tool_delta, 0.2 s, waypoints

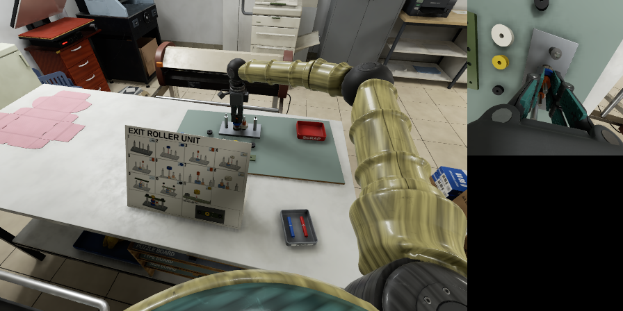R 16 630 864, 0 100 0, 14 0 99, 15. Base. Head -24 46. Camera 719, 0 72 70, 100 0 0

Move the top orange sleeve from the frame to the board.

R500500498500500500485 B500500500 E504499
